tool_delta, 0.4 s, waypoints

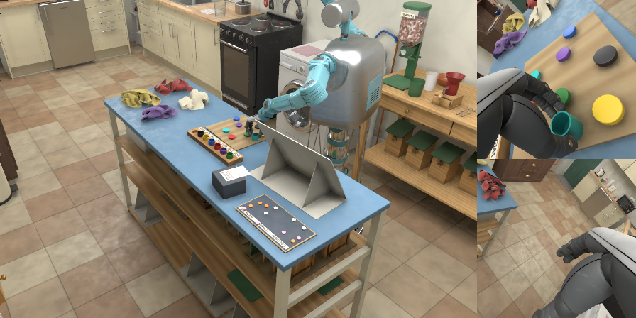R 321 603 2525, 0 100 0, -79 0 61, 96, tips 15 -12 123, 21 106 124, 4 106 125. L 83 1048 1846, 0 100 0, 79 0 -61, 36, tips 15 -21 124, 23 -72 126, 7 -72 125. Base. Camera 1090, 0 55 84, 100 0 0

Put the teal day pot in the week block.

R500500500 L500500501500500500478t500494500i500507500m500506500 B500500500
